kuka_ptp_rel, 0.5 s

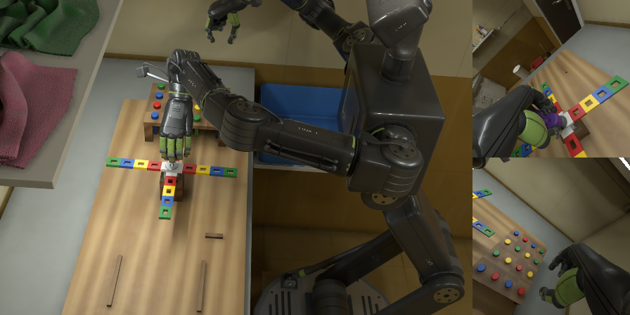R joints 51 71 -16 121 73 -98 35, 420 -354 279, 0 0 -100, 100 0 0, 21, tips 15 21 125, 15 72 125, 6 43 74, -10 40 66, -21 39 59. L joints 96 -9 -100 55 80 -116 144, 526 1 161, 1 1 -100, -9 -100 -1, 23, tips 15 -28 124, 22 -66 125, 3 -68 125, -12 -61 121, -28 -63 109. Torso joints 432. Base. Camera 388 1103 1161, -2 -74 -67, -100 -3 6

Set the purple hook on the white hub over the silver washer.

L: PTP_REL {A1 -0.89, A2 0.52, A3 -0.18, A4 0.71, A5 -0.42, A6 0.39, A7 0.78}
L: GRIP(8.4)
L: SET_thumb({thumb_x 0.6, thumb_y -1.7, thumb_z 0.0})
